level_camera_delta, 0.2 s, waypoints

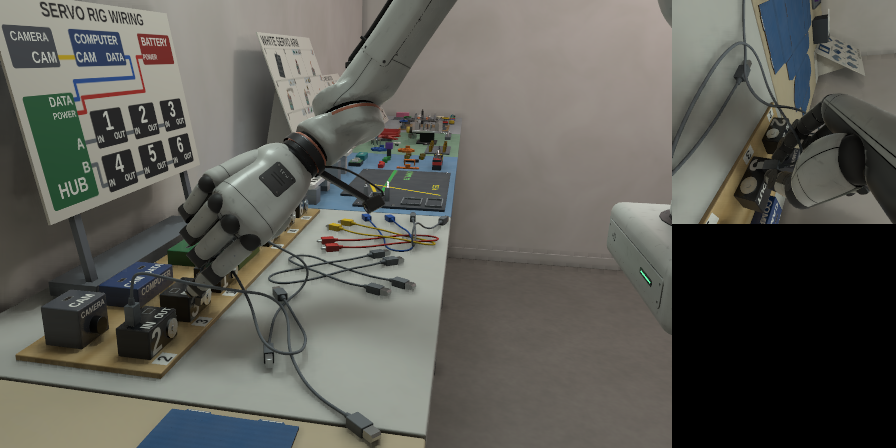R -175 275 712, -69 71 16, -22 0 -98, 0, tips 29 54 176, 31 85 178, 8 53 98, -14 52 85, -30 52 80. Base. Camera 344, 0 28 96, 100 -1 0

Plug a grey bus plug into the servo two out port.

R500485500501500502501t496514495i499487496m500500500r500499501l501500500 B500500500
